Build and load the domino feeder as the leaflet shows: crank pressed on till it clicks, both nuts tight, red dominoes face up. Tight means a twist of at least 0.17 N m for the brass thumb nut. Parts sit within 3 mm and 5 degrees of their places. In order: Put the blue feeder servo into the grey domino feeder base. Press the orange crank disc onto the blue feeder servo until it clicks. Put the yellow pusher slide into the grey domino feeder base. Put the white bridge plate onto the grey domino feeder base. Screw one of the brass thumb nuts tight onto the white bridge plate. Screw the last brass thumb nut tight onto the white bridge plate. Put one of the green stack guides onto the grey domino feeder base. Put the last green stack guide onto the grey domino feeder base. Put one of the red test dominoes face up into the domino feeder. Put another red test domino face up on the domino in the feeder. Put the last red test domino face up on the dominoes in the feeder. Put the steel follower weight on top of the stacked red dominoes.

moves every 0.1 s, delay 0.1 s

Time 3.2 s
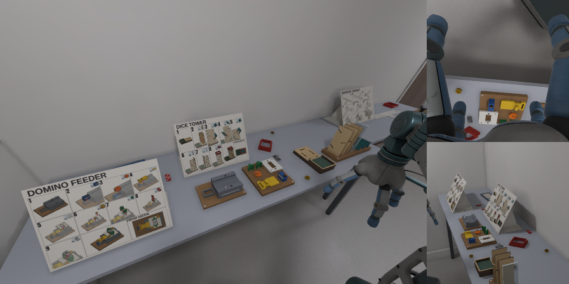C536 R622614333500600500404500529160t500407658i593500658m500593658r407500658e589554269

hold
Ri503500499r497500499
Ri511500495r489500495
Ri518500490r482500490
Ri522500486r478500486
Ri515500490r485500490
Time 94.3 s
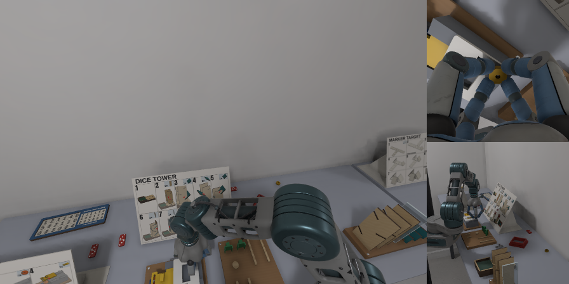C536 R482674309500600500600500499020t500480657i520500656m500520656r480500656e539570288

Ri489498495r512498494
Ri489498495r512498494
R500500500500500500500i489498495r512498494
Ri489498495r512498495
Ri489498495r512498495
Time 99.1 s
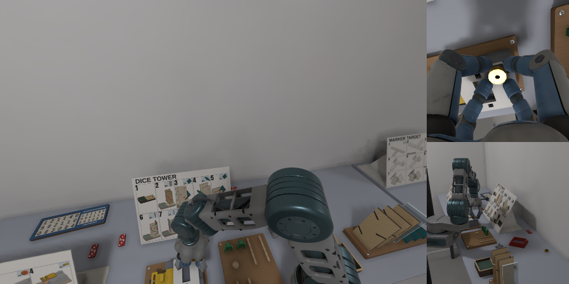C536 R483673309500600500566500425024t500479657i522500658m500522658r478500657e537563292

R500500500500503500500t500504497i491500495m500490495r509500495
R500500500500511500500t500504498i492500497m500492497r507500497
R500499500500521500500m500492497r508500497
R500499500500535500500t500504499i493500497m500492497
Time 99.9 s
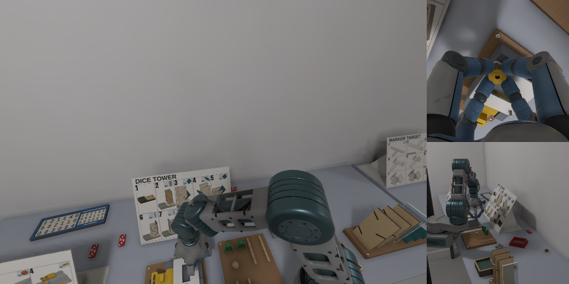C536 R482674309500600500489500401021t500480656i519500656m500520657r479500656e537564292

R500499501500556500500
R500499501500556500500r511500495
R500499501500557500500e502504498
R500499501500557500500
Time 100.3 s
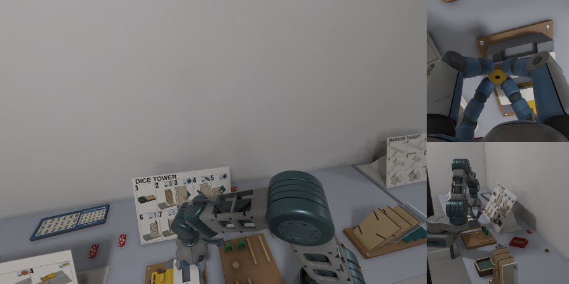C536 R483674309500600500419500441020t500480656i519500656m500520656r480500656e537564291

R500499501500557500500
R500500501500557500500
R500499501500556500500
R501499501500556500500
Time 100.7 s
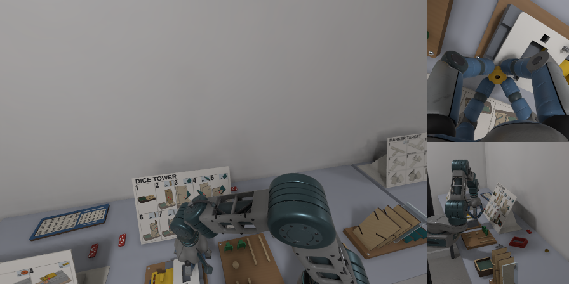C536 R482674309500600500402500522020t500480656i519500656m500520656r480500656e537565291

R501500501500557500500
R501499501500557501500e503504497
R501499501500557501500
R501500501500557500500
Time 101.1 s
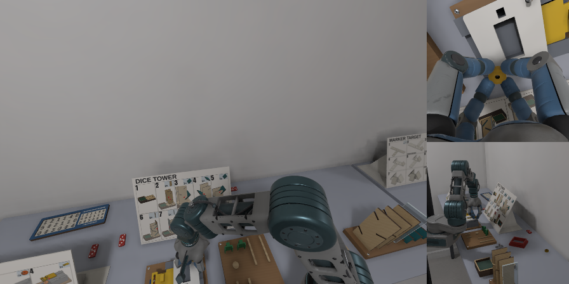C536 R482674309500600500451500587020t500480656i519500656m500520656r480500656e538567290

R501500501499556500500
R501499501500556500500
R501499500500556500500
R501500500500557500500e503504497
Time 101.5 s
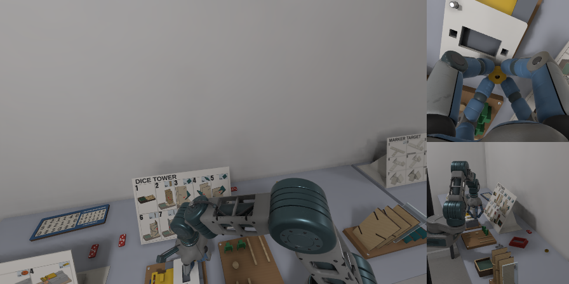C536 R482674309500600500533500595020t500480656i519500656m500519656r480500656e538567290

R501500500500557500500
R501499500500556500500
R501500500500555500500
R501500500500548500500
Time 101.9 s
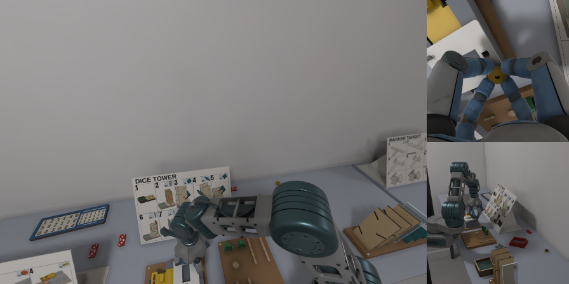C536 R482674309500600500592500539020t500480656i519500656m500519656r480500656e539569289

R500499500500538500500
R500499500500522500500
R500499500500508500500
Rt500505498i490500496m500490496r509500496
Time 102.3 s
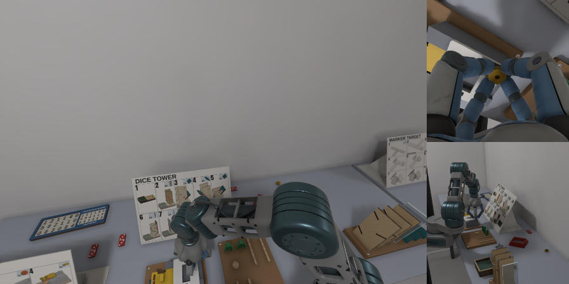C536 R482674309500600500600500493020t500480656i519500656m500519656r480500656e539569288

Rt500503499i493499497m500493497r507499497
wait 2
Rt500502499i495500498m500495498r505500498
Rt500501500i499500500m500499500r501500500
R500499500500499500500t500498500i502500500m500502500r498500500
R500499500500497500500t500496500i504500500m500504500r496500500
R500499500500491500500t500496500
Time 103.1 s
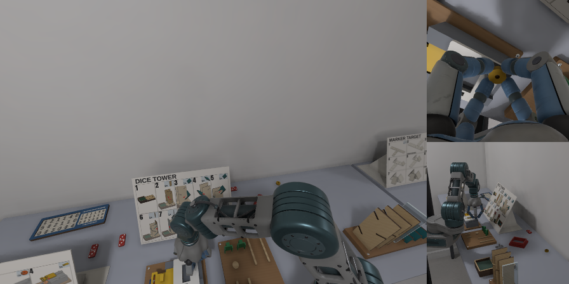C536 R482673309500600500600500494023t500479657i520500657m500521657r478500657e539569288

R500499500500482500500i503500500
R500499500500470500500t500498500i504500500m500503500r498500500
R501500500500459500500t500498500m500503500r498500500e501500499
R501500500500450500500t500498501i503500501
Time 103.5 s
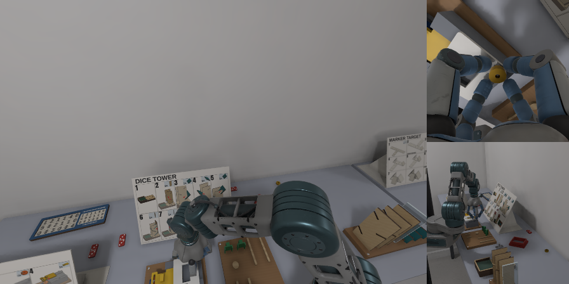C536 R482673309500600500598500521031t500475657i524500657m500524657r475500657e539568289

R501500500500444500500
R499500500500442500500m500501501r499500501
R500500500500442500500i501500500
R500499500500442500500
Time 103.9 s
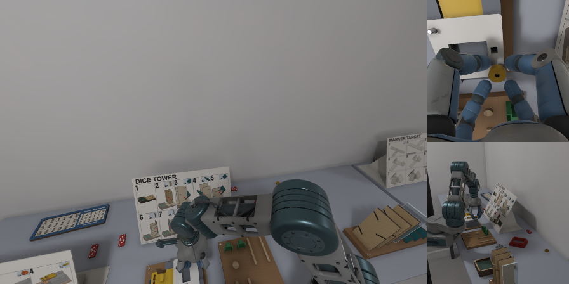C536 R482673309500600500554500584035t500473658i527500658m500527657r473500657e539568289

R500500500500442500500
R500500500500442500500e500500500
R500500500500442500500
R500499500500442500500
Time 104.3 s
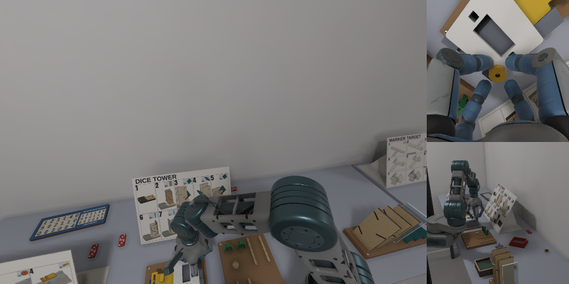C536 R483673309500600500470500595036t500473658i528500657m500527658r472500658e539567290

R500500500500442500500
R500500500500442500500
R501500500500443500500
R500500500500442500500
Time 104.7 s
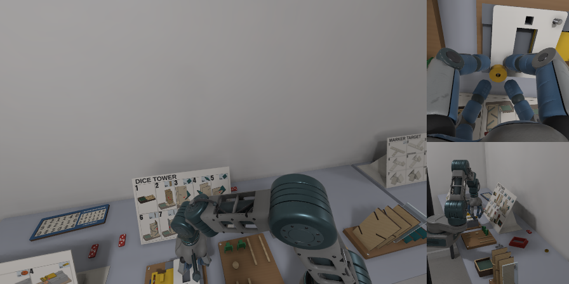C536 R483673309500600500408500539036t500473658i528500657m500527658r472500658e538566291

R500500500501442500500e500500499
R500499499501442500500
R500499499500442500500
R499500500500442500500
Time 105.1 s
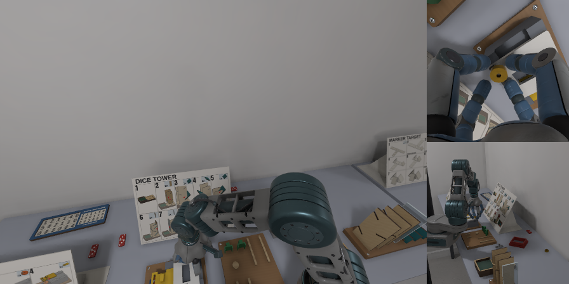C536 R482673309500600500410500455036t500473658i528500657m500527658r472500658e538565291

R500501501501443500500
R501500500501442500500
R500499500500442500500
R500500500500442500500e500501500
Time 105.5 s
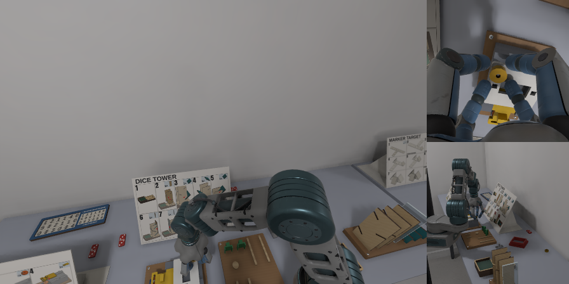C536 R482673309500600500476500403036t500473658i528500657m500527658r472500658e537564292

R500501500501444500500
R501501499501453500500
R500501500500465500500
R500501500500481500500
